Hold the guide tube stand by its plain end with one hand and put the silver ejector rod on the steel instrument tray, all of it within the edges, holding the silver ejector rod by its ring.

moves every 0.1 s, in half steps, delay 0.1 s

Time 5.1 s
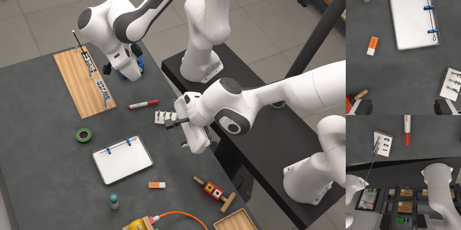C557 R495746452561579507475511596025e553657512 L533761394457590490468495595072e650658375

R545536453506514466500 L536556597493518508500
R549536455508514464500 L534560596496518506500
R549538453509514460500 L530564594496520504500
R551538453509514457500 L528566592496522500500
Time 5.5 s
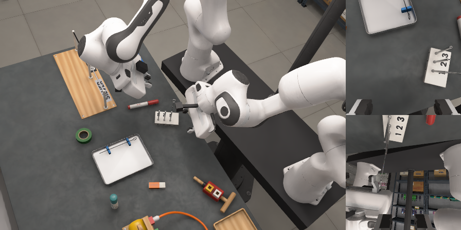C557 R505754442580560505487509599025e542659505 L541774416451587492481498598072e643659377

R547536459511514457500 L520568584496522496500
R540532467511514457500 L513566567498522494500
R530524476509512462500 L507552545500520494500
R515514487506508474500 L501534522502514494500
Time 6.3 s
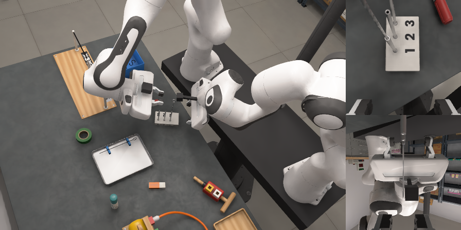C557 R517763432597523497503500600025e524668493 L545792435455589501503500600072e623668380

hold
R502500500 L494506500
R506502500 L486514501
R512504499 L472528500
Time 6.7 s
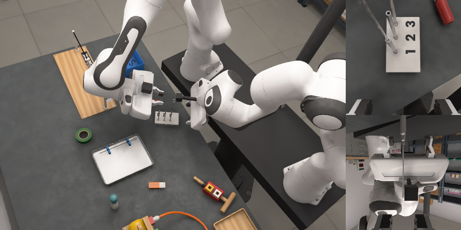C557 R517763432597523497503500600025e524668493 L544793435455589501503500600072e623668380

R518504499 L460540501
R524506500 L462544499
R532508498 L474538500
R532508498 L484526499
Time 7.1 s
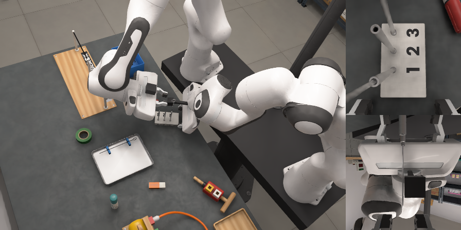C557 R522764432597523497503500600025e526667493 L536801435455589501503500600072e613675380

R526506500 L492516499502500500460
R520504501 L498508502502500500460
R516502499500500500474 L500502500500500502460
R512502499
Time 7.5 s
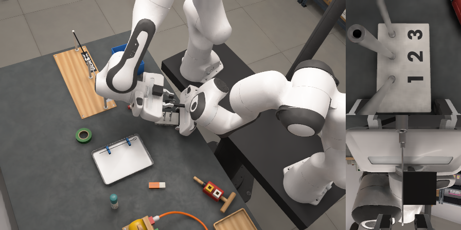C557 R528765432597523497503500600025e528666493 L535804435455589502503500600072e609678380

R508502499
R504502500 L500500500500500500490
L498500500500500498490
L498500500500500498490
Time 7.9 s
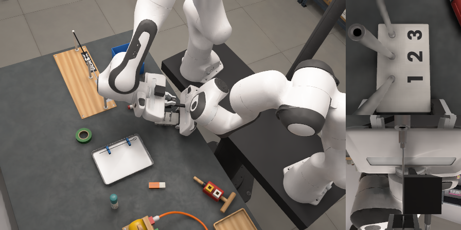C557 R529766432597522497503500600001e529666493 L535804435454589501503500600060e609678380

L500500500500500500500
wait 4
R500490500
R500478500
R502460500
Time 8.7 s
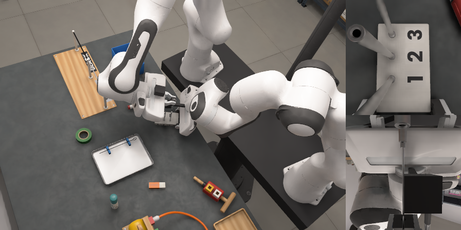C557 R529765432597522497503500600002e530665494 L535804435455589501503500600060e609678380

R500446500
R500438500
R500436500
R500440500
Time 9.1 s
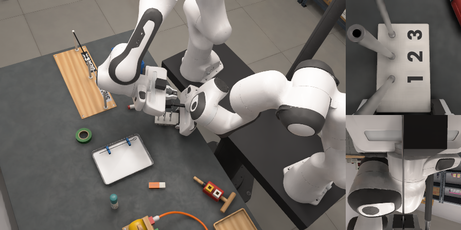C557 R529754432597523497503500600002e536662498 L535804435455589501503500600060e609678380

R498450498498498502500
R489470491495492514500
R479490481490486529500
R466512464485482543500
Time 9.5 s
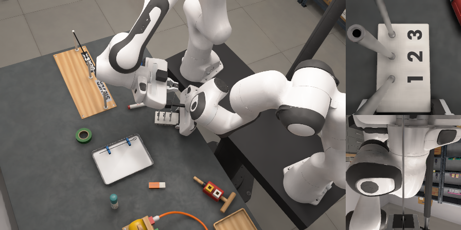C557 R529744431597525498501501600002e541660502 L535804435455589501503500600060e609678380

R455530449482478553500
R444550440482474557500
R438566436480474559500
R438580436480474559500
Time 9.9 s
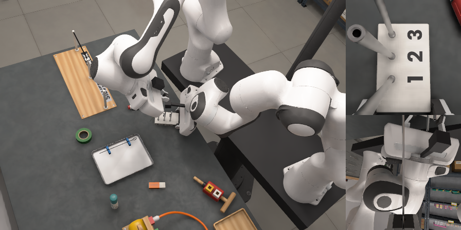C557 R518749421579561509481511597002e541660498 L535804435455589501503500600060e609678380

R442588440480474559500
R446596444478474559500
R449602448478472559500
R457602455478472559500
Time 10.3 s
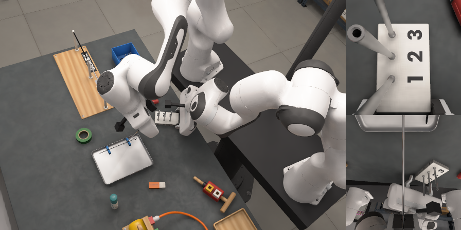C557 R505768407545589510456512589002e537664491 L535804435455589501503500600060e609678380

R465598462478472557500
R472586470478474555500
R480574475479476549500
R491550483484482535500
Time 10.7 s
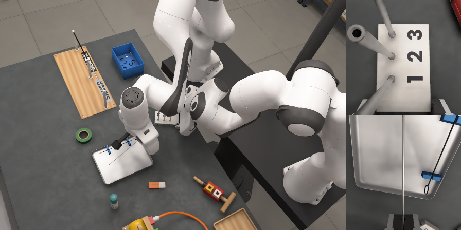C557 R496789398504600501435502576002e535668483 L535804435455589501503500600060e609678380

R499530492489488521500
R500514498
hold
R500502500500500502500
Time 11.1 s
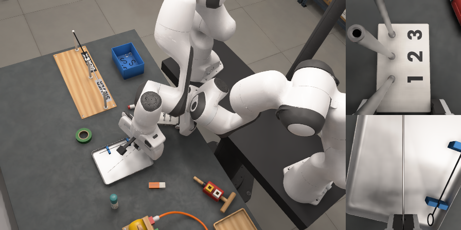C557 R495796396486599491428496569002e534670479 L535804435455589501503500600060e609678380

hold
hold
R500510502
R500520500
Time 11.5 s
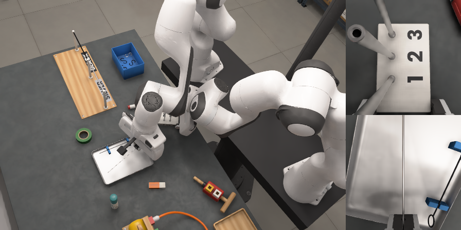C557 R495797396485599491428495569002e535670479 L535804435455589501503500600060e609678380

R500526500
R500526500500500500534
R502522500
R500514500
